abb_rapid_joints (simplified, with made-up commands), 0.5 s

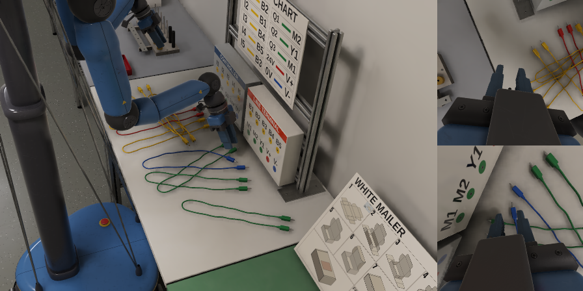R joints -16 2 92 -23 -85 69, 496 -183 73, 25 -34 -91, -79 -61 1, 26. L joints 40 -3 114 29 -100 -64, 428 371 173, 42 -27 -87, -52 -85 1, 26. Torso joints 789. Base. Camera -98 -1372 1182, 32 69 -65, 92 -38 5
T_ROB_R: MoveAbsJ [-16.3,2.3,91.5,-23.3,-84.8,68.7], v10, fine, tool0;
T_ROB_R: g_MoveTo 26.4;
T_ROB_L: MoveAbsJ [40.1,-3.1,114.4,28.8,-99.6,-63.5], v10, fine, tool0;
T_ROB_L: g_MoveTo 26.4;
Set_torso [789.2];
Set_base [0.0,0.0,0.0];

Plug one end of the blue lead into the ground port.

T_ROB_R: MoveAbsJ [-16.4,2.4,91.4,-23.3,-84.8,68.8], v20, fine, tool0;
T_ROB_L: MoveAbsJ [40.1,-3.0,114.2,28.8,-99.5,-63.6], v20, fine, tool0;
Set_base [-0.9,-0.9,0.0];
